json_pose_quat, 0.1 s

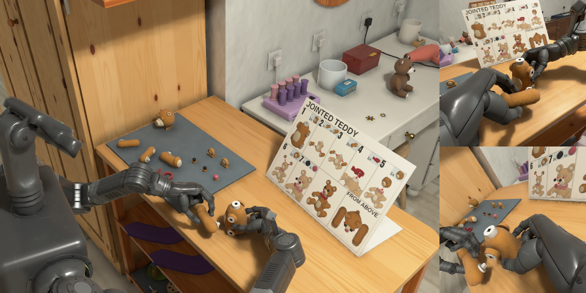R 548 18 45, -49 76 -42, 84 54 0, 30, tips 15 15 124, 16 75 126, 6 45 63, -10 43 56, -22 42 51. L 456 75 59, 23 -50 -84, -97 -1 -26, 28, tips 15 -25 124, 24 -68 126, 6 -68 126, -11 -43 56, -22 -42 51. Base. Camera 27 -764 1028, 40 69 -61, 86 -51 -1
{"right": {"position": [0.548, 0.018, 0.045], "rotation": [0.472, -0.403, -0.741, -0.257], "gripper": 0.030, "thumb": [0.015, 0.015, 0.124], "index": [0.016, 0.075, 0.126], "middle": [0.006, 0.045, 0.063], "ring": [-0.010, 0.043, 0.056], "little": [-0.022, 0.042, 0.051]}, "left": {"position": [0.456, 0.075, 0.059], "rotation": [0.091, 0.656, -0.698, 0.271], "gripper": 0.028, "thumb": [0.015, -0.025, 0.124], "index": [0.024, -0.068, 0.126], "middle": [0.006, -0.068, 0.126], "ring": [-0.011, -0.043, 0.056], "little": [-0.022, -0.042, 0.051]}, "base": [0.000, 0.000, 0.000]}

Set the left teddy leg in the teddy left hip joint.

{"right": {"rotation": [0.472, -0.403, -0.741, -0.256], "gripper": 0.015, "thumb": [0.015, 0.037, 0.120], "index": [0.018, 0.053, 0.120], "little": [-0.021, 0.041, 0.051]}, "left": {"position": [0.448, 0.052, 0.049], "rotation": [0.062, 0.717, -0.637, 0.278], "gripper": 0.013, "thumb": [0.016, -0.043, 0.120], "index": [0.023, -0.060, 0.124], "middle": [0.006, -0.059, 0.123], "ring": [-0.011, -0.044, 0.055]}}
